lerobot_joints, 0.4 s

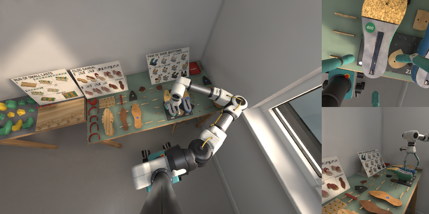R joints 75 65 -74 121 -97 94 -16, 401 -240 948, 2 -1 -100, -35 -94 0, 92, tips 0 -53 200, 45 26 200, -45 26 199. Torso joints 377. Base. Camera 54 -27 1879, 39 -11 -91, -29 -96 0
{"j1.pos": 74.7, "j2.pos": 65.2, "j3.pos": -73.9, "j4.pos": 120.5, "j5.pos": -97.3, "j6.pos": 94.3, "j7.pos": -15.6, "grip.pos": 52, "thumb_x.pos": 0.0, "thumb_y.pos": -52.9, "thumb_z.pos": 199.5, "index_x.pos": 44.9, "index_y.pos": 25.8, "index_z.pos": 199.9, "middle_x.pos": -45.1, "middle_y.pos": 26.2, "middle_z.pos": 199.5, "t1.pos": 377.0, "forward.pos": 0.0, "left.pos": 0.0, "turn_left.pos": 0.0}

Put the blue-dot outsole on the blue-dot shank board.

{"j1.pos": 77.1, "j2.pos": 54.0, "j3.pos": -74.8, "j4.pos": 115.6, "j5.pos": -97.8, "j6.pos": 97.0, "j7.pos": -1.0, "grip.pos": 65, "thumb_x.pos": 0.0, "thumb_y.pos": -63.1, "thumb_z.pos": 199.5, "index_x.pos": 54.5, "index_y.pos": 31.5, "index_z.pos": 199.8, "middle_x.pos": -55.1, "middle_y.pos": 32.2, "middle_z.pos": 199.5, "t1.pos": 377.8, "forward.pos": 0.0, "left.pos": -0.1, "turn_left.pos": 0.0}
